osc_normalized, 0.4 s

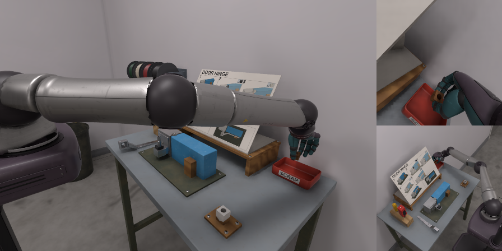R 769 -311 86, 17 4 -99, 97 17 17, 21, tips 15 29 124, 21 65 125, 4 65 125, -13 60 122, -28 62 110. Base. Camera 117 -547 416, 57 74 -35, 79 -61 -1

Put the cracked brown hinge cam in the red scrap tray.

[-0.003, 0.000, -0.009, -0.005, -0.007, 0.004, 0.87, 0.000, 0.000, 0.000, 0.000, 0.000, 0.000, 0.000, 0.000, 0.000, 0.000, 0.000, 0.000, 0.000, 0.000, 0.000, 0.000, 0.000, 0.000]
